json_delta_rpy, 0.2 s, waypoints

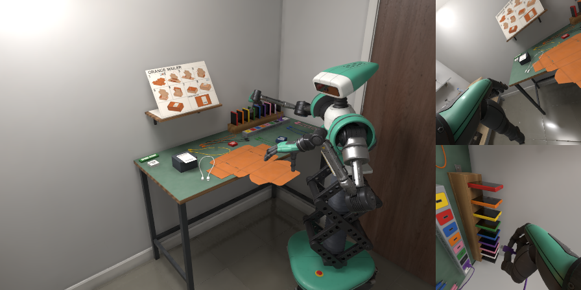R 406 -633 1089, -56 -64 -52, 74 -67 3, 2, tips 18 35 106, 18 59 107, 7 45 63, -10 43 56, -22 42 51. L 370 342 1124, 24 -13 -96, -84 46 -27, 96, tips 15 12 123, 21 -106 124, 4 -106 125, -13 -107 122, -28 -104 102. Base. Camera 541 1535 1763, 7 -91 -42, -100 -6 -4

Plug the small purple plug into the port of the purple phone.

{"right": {"position": {"x": 11.2, "y": -0.4, "z": 7.3}, "rotation": {"roll": -4.1, "pitch": 5.0, "yaw": 1.3}, "grip": 0.00, "thumb": {"thumb_x": 0.8, "thumb_y": 8.0, "thumb_z": -4.0}, "index": {"index_x": 2.0, "index_y": -7.9, "index_z": -3.9}, "middle": {"middle_x": 0.0, "middle_y": 0.7, "middle_z": -0.5}, "ring": {"ring_x": -0.1, "ring_y": 0.1, "ring_z": -1.0}, "little": {"little_x": 0.4, "little_y": 0.0, "little_z": 0.0}}, "left": {"position": {"x": 0.1, "y": -0.1, "z": 0.1}, "rotation": {"roll": 0.0, "pitch": -0.2, "yaw": 0.0}}, "base": {"forward": 0.0, "left": 0.1, "turn_left": 0.0}}
